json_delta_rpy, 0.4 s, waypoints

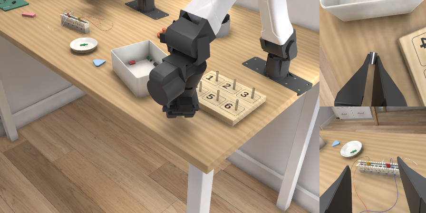R 291 -366 123, 80 51 -32, 53 -85 -4, 75. L 397 227 40, -8 -42 -90, -88 46 -13, 11. Camera 893 807 580, -50 -62 -60, -77 63 -1

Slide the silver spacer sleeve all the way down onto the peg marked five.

{"left": {"position": {"x": -27.7, "y": 14.3, "z": 28.7}, "rotation": {"roll": 18.3, "pitch": -16.9, "yaw": -13.7}, "grip": 0.01}}
